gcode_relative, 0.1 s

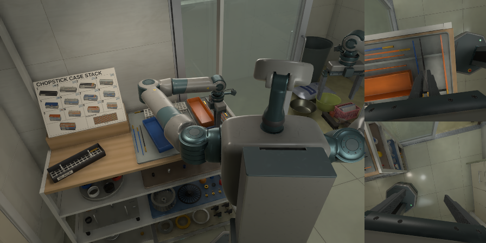R 469 -379 278, 0 0 -100, 0 -100 0, 128. L 546 150 54, 0 -1 -100, -93 -36 0, 13. Base. Camera -570 186 951, 78 11 -61, 8 -99 -7

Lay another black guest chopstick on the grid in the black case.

T2 G91 G1 X0.4 Y0.1 Z-1.4
